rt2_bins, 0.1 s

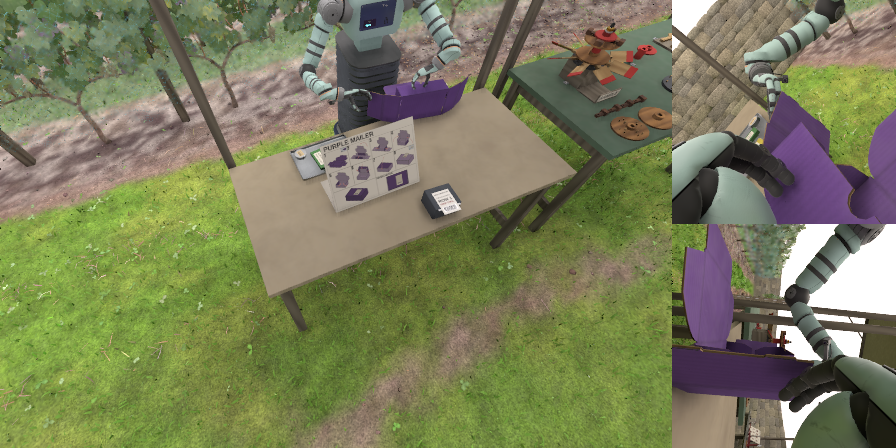R 467 -194 906, 64 54 -55, -37 84 40, 64, tips 13 1 105, 17 78 106, 3 78 105. L 489 82 962, 0 -12 -99, 4 99 -12, 44, tips 14 -11 105, 18 -67 106, 3 -67 105. Base. Camera 1732 -687 1964, -51 13 -85, 29 96 -3

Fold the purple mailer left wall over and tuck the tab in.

0 129 128 128 128 128 128 52 128 128 128 128 128 128 128 128 128 128 128 128 128 128 128 112 127 128 127 128 128 128 128 128 128 128 128 128
